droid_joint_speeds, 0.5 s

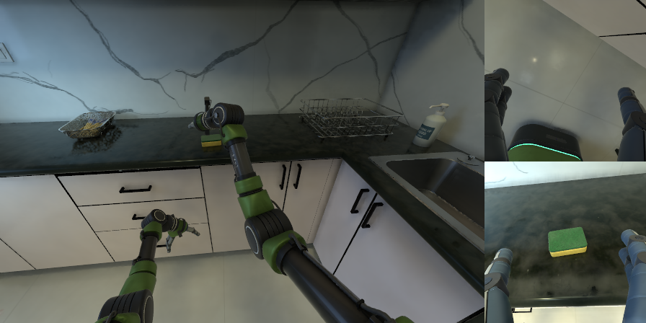R joints -19 63 74 -154 72 -89, 858 56 994, 88 3 -48, 3 -100 0, 126, tips 0 -75 146, 12 74 147, -12 74 146. L joints 7 34 53 43 -74 97, 710 225 454, 9 -3 -100, 40 -91 7, 126, tips 0 75 145, 12 -74 147, -12 -74 147. Torso joints 271. Camera 123 -8 1296, 83 -8 -55, -10 -99 0

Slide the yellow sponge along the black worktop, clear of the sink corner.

done
